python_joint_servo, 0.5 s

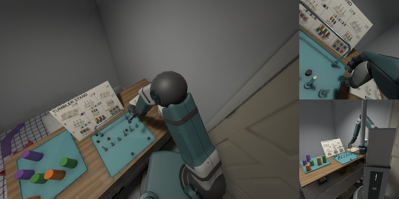R joints -48 38 120 -16 0, 396 396 122, 0 1 -100, 67 74 1, 25, tips 15 27 124, 24 67 125, 6 67 125. Torso joints 718. Base. Camera 13 188 862, 60 12 -79, 20 -98 0
arm.servo_j([-0.838, 0.664, 2.103, -0.279, 0.005])
arm.gripper.move(0.025)
arm.move_thumb(0.015, 0.027, 0.124)
arm.move_index(0.024, 0.067, 0.125)
arm.move_middle(0.006, 0.067, 0.125)
torso.move(0.718)
base.move(0.000, 0.000, 0.000)

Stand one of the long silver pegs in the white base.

arm.servo_j([-0.961, 0.579, 2.262, -0.346, 0.010])
base.move(0.000, 0.000, 0.001)
